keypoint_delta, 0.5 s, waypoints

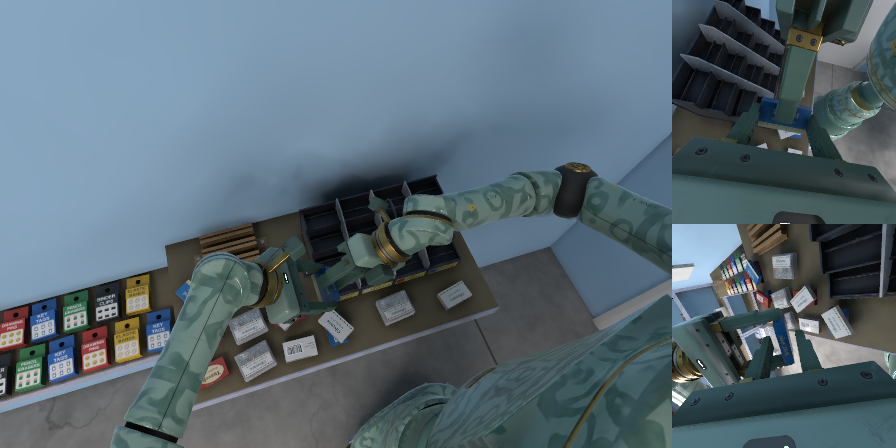R 10 697 270, -68 70 -21, 67 71 22, 32. L -6 703 262, 67 70 23, 31 2 -95, 63. Base. Camera 869, 2 87 48, 100 -3 0

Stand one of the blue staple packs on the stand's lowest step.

R501501500514514505485485495 L499500500506501484496500516 B500500500
